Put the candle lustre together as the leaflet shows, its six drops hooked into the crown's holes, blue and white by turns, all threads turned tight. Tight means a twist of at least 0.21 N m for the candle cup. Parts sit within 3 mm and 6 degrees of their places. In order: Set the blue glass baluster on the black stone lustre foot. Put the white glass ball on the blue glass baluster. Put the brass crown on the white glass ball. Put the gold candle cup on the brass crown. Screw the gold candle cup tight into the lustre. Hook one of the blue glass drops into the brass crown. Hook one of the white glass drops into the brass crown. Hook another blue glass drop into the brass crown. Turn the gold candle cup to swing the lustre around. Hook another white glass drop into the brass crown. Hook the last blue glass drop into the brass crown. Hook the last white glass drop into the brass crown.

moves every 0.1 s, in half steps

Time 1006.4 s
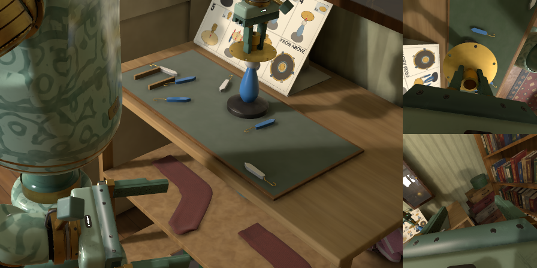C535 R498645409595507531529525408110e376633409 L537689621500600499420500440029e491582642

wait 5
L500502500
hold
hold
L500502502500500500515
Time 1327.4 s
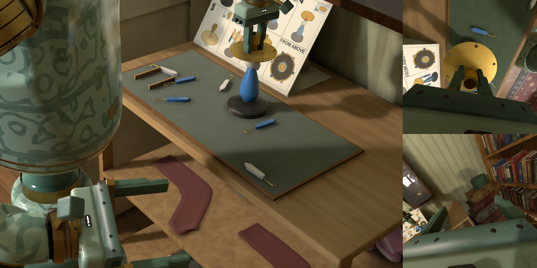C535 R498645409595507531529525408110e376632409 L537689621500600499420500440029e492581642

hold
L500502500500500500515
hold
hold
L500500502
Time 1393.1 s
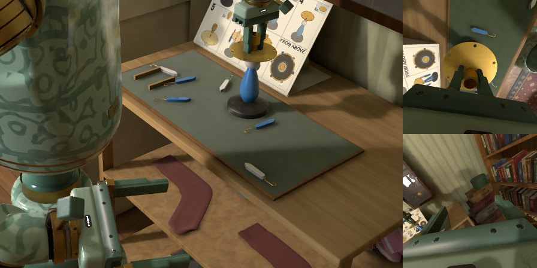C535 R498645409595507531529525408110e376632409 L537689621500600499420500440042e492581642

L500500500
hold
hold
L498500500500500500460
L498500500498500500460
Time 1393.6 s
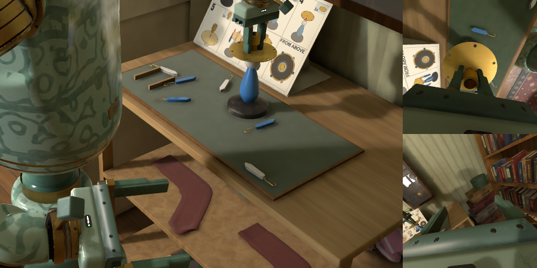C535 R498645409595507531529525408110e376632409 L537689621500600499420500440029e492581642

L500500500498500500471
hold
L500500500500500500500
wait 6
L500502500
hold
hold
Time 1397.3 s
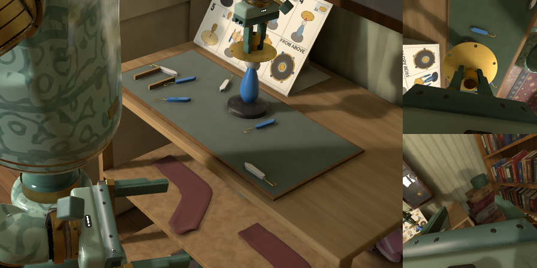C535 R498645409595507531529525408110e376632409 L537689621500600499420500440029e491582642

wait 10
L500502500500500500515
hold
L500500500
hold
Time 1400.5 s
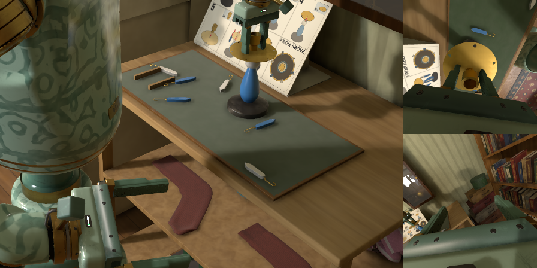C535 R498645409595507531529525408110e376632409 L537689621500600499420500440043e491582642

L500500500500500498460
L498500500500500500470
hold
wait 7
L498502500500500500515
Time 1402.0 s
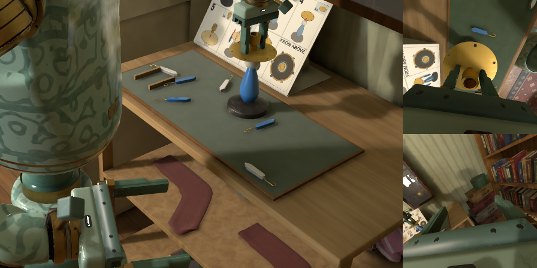C535 R498645409595507531529525408110e376632409 L537689622500600499420500440044e491582643

L500500500500500500460
L500500500500500500464
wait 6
L500502500
hold
hold
hold
L500502500500500500515
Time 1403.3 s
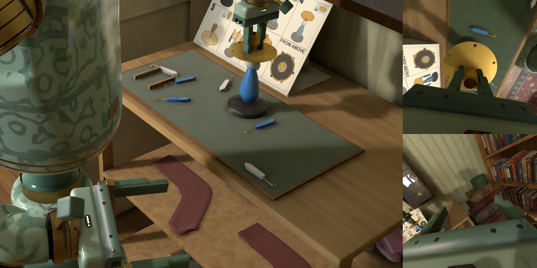C535 R498645409595507531529525408110e376632409 L537689621500600499420500440029e491582642

hold
L500500500
hold
L500500500500500500460
L500500500500500500460
L500500500500500500460
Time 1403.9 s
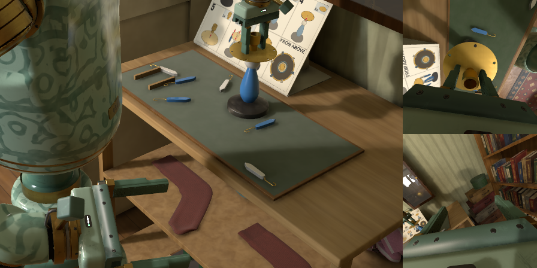C535 R498645409595507531529525408110e376632409 L537689621500600499420500440044e491582642

hold
hold
L500500500500500500471
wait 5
L500502500
hold
hold
L500502500500500500515
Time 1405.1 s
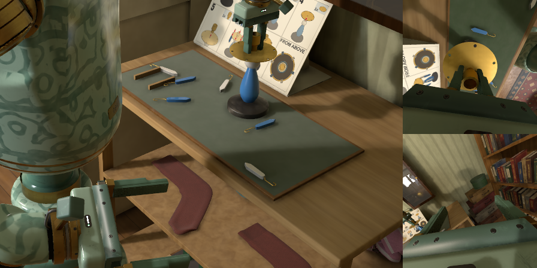C535 R498645409595507531529525408110e376632409 L537689621500600499420500440029e491582642

hold
L498500500
hold
hold
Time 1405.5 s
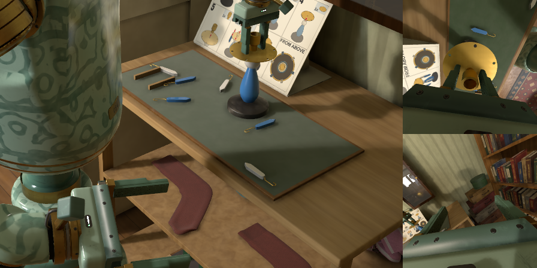C535 R498645409595507531529525408110e376632409 L537689621500600499420500440044e491582642

hold
L500500500500500500460
L500500502500500500460
L500500502500500500464
hold
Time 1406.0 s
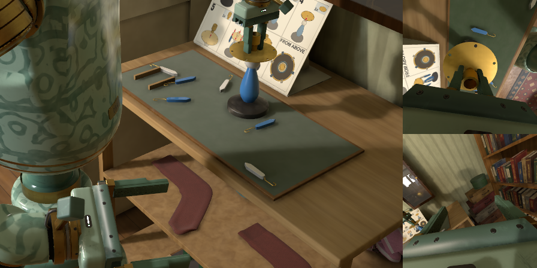C535 R498645409595507531529525408110e376632409 L537689621500600499420500440029e491582642

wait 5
L500502500500500500515
L500500500
L498500500
hold
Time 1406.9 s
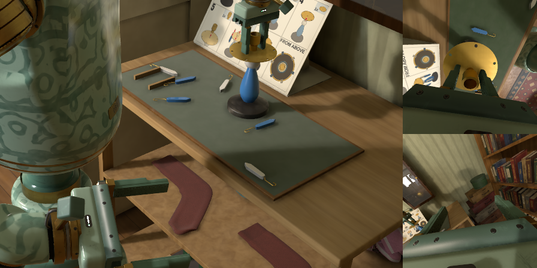C535 R498645409595507531529525408110e376632409 L537689621500600499420500440044e491582642

hold
hold
L500500500500500500460
L500500500500500500460
L500500500500500500467
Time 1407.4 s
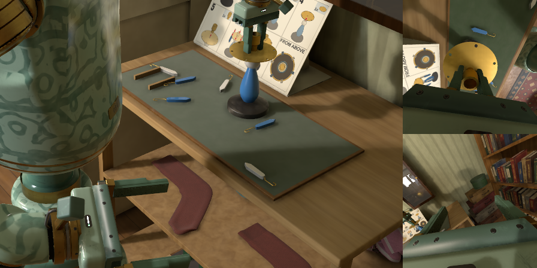C535 R498645409595507531529525408110e376632409 L537689621500600499420500440029e491582642

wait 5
L500502500
hold
hold
L500500500498500500515
hold
hold
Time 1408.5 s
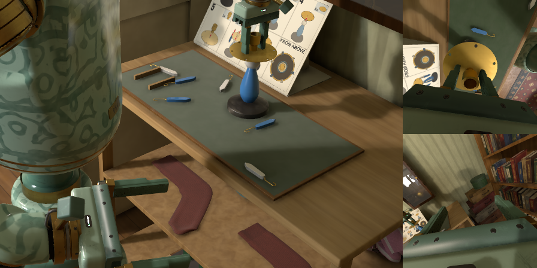C535 R498645409595507531529525408110e376632409 L537689621500600499420499440044e491582642

hold
L500500500500500500460
L500500500500500500460
L500500500500500500460
hold
L500500500500500500460
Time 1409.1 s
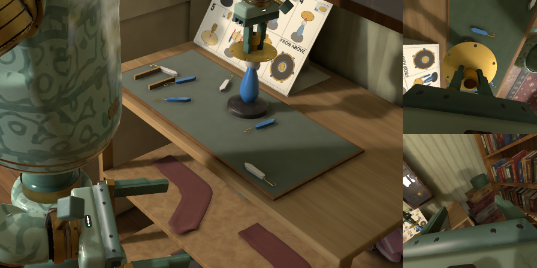C535 R498645409595507531529525408110e376632409 L537689621500600499420499440029e491582642

L500500500500500500490
L500500500500500500490
L500500500500500500490
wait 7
L500500500500500500515
hold
hold
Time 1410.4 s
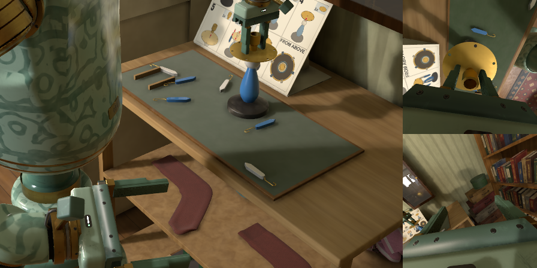C535 R498645409595507531529525408110e376632409 L537689621500600499420499440044e491582642

hold
L498500500500500500460
L498500500500500500460
L500500500500500500471
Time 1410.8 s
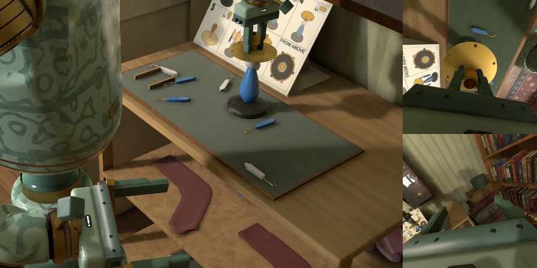C535 R498645409595507531529525408110e376632409 L537689621500600499420499440029e491582642

hold
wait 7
L500502500500500500515
L500500500
L498500502
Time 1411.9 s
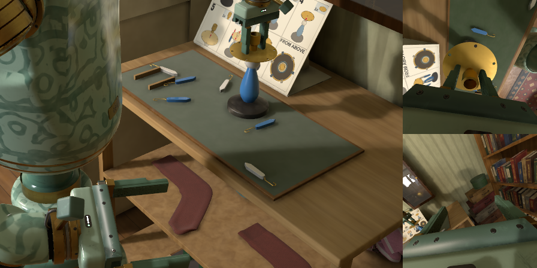C535 R498645409595507531529525408110e376632409 L537689621500600499420500440044e491582642

hold
hold
hold
L500500500500500500460
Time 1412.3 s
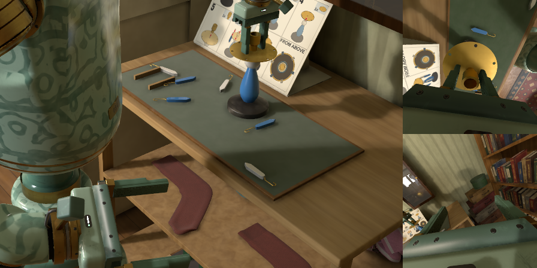C535 R498645409595507531529525408110e376632409 L537689622500600499420500440044e491582642

L500500500500500500460
L500500500500500500471
L500500500
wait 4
L500502500
hold
hold
L500502500500500500515
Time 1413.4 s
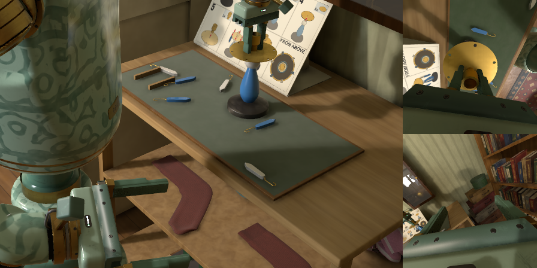C535 R498645409595507531529525408110e376632409 L537689621500600499420500440029e491582642

L500500500
hold
hold
L500500500500500500460
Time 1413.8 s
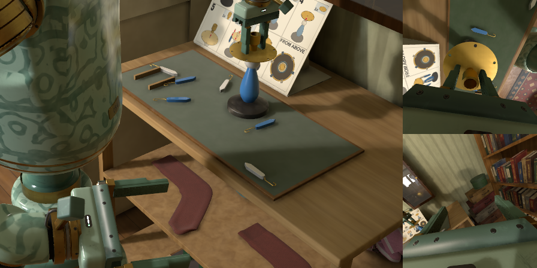C535 R498645409595507531529525408110e376632409 L537689621500600499420500440044e491582642

L500500500500500500460
L500500500500500500471
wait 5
L500502500
hold
hold
L500502500500500500515
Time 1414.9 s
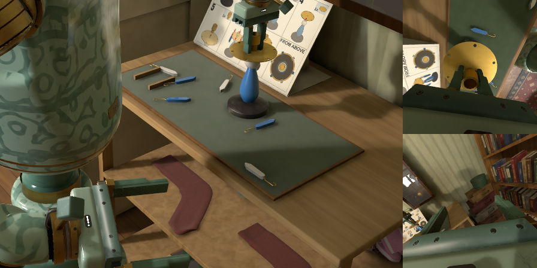C535 R498645409595507531529525408110e376632409 L537689621500600499420500440029e491582642

hold
L498500500
hold
hold
L500500500
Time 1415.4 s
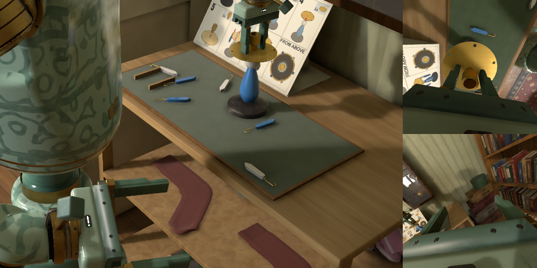C535 R498645409595507531529525408110e376632409 L537689621500600499420500440044e491582642

L500500500500500500460
L500500500500500500460
L500500500500500500465
hold
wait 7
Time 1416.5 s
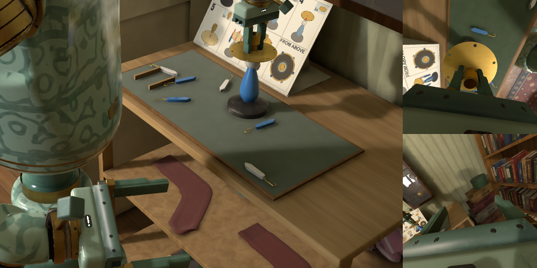C535 R498645409595507531529525408110e376632409 L537689621500600499420500440029e491582642

L500502500500500500515
L500500500
hold
hold
L500500500500500500460
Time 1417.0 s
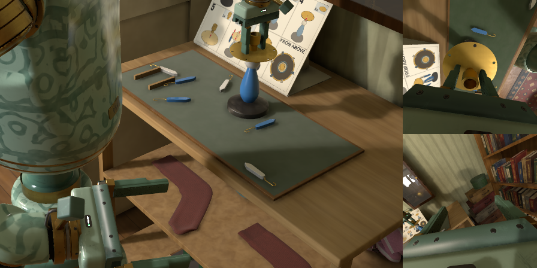C535 R498645409595507531529525408110e376632409 L537689621500600499420500440044e491582642

L500500500500500500460
L500500500500500500461
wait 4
L498502500
hold
hold
L500502500500500500515
hold
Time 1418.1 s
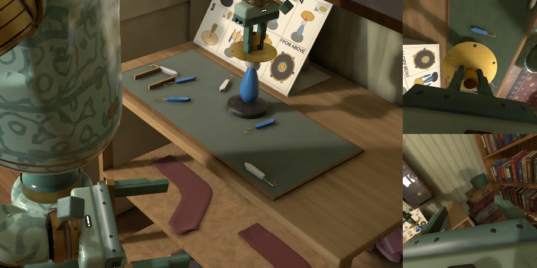C535 R498645409595507531529525408110e376632409 L537689621500600499420500440040e492582642

L498500502
hold
L500500500500500500460
L500500500500500500460
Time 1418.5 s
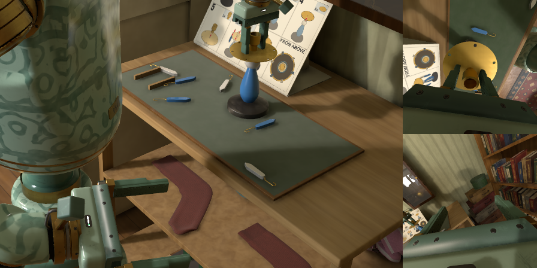C535 R498645409595507531529525408110e376632409 L537689621500600499420500440039e491582642

L500500500500500500461
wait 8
L500502500
hold
hold
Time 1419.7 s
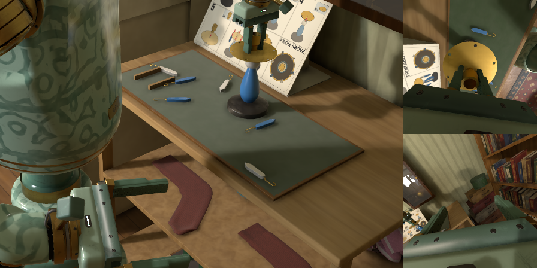C535 R498645409595507531529525408110e376632409 L537689621500600499420500440029e492582642

L500502500500500500515
hold
L498500500
hold
hold
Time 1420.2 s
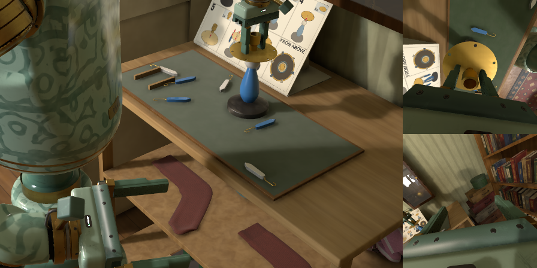C535 R498645409595507531529525408110e376632409 L537689621500600499420500440044e491582642

L500500500
L500500500500500500460
L500500500500500500460
L500500500498500500465
hold
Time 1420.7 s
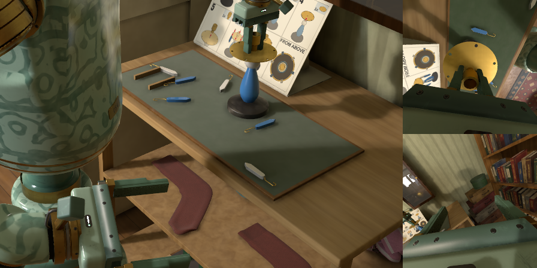C535 R498645409595507531529525408110e376632409 L537689621500600499420499440029e491582642

hold
L500500500500500500500
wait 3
L500502500
hold
hold
L500502500500500500515
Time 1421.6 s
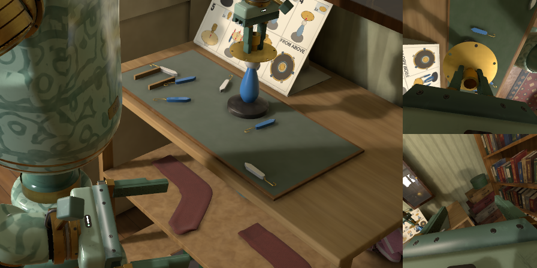C535 R498645409595507531529525408110e376632409 L537689621500600499420500440029e491582642

hold
hold
hold
L500500500500500500460
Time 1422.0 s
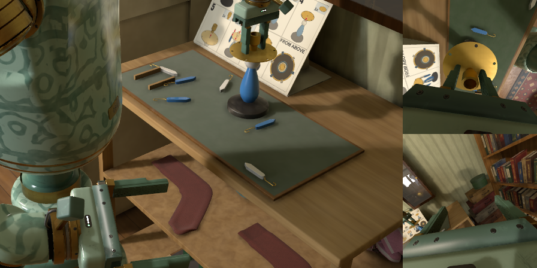C535 R498645409595507531529525408110e376632409 L537689621500600499420500440041e491582642

L500500500500500500460
L500500500500500500471
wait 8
L498502500
hold
hold
L500502500500500500515
hold
